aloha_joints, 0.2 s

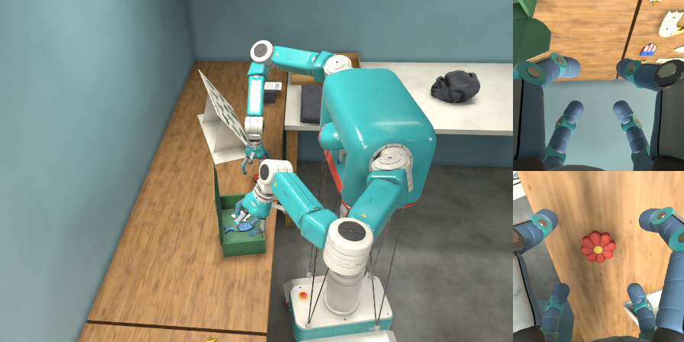R joints 76 59 -106 117 71 -56 143, 358 -255 931, 1 0 -100, 43 -90 0, 89, tips 0 -51 123, 51 0 123, 0 51 123, -51 0 123. L joints 79 74 -69 129 74 -79 21, 438 253 1167, 42 0 -91, -52 81 -25, 46, tips 0 29 123, 30 0 123, 0 -30 123, -30 0 123. Torso joints 593. Base. Camera 462 1056 2102, -6 -74 -67, -99 11 -4
[1.378, 1.288, -1.200, 2.260, 1.289, -1.387, 0.365, 0.36, 0.000, 0.029, 0.123, 0.030, 0.000, 0.123, 0.000, -0.030, 0.123, -0.030, 0.000, 0.123, 1.321, 1.031, -1.849, 2.038, 1.239, -0.972, 2.498, 0.71, 0.000, -0.051, 0.123, 0.051, 0.000, 0.123, 0.000, 0.051, 0.123, -0.051, 0.000, 0.123, 0.593, 0.000, 0.000, 0.000]

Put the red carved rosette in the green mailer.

[1.377, 1.289, -1.200, 2.259, 1.289, -1.386, 0.363, 0.36, 0.000, 0.029, 0.122, 0.030, 0.000, 0.123, 0.000, -0.030, 0.123, -0.030, 0.000, 0.123, 1.307, 1.052, -1.854, 2.039, 1.229, -0.963, 2.495, 0.71, 0.000, -0.051, 0.123, 0.052, 0.000, 0.123, 0.000, 0.052, 0.123, -0.052, 0.000, 0.123, 0.593, 0.000, 0.000, 0.000]
